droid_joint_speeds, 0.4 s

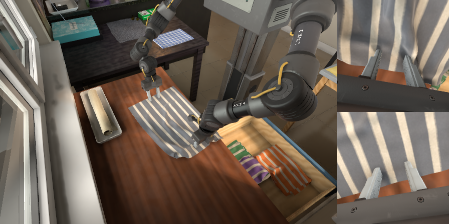R joints 34 19 -56 71 -67 -40 23, 461 -129 820, 1 21 -98, 100 0 1, 45. L joints 62 36 -118 90 -37 -18 53, 415 261 819, 2 -14 -99, -100 -10 -1, 42. Torso joints 940. Camera 783 602 1606, -32 -57 -76, -86 51 -1

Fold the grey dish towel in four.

[-0.01, -0.01, -0.01, -0.03, 0.04, 0.00, -0.03, 0.59, -0.02, -0.02, 0.00, -0.04, 0.02, 0.01, -0.02, 0.62, 0.000]
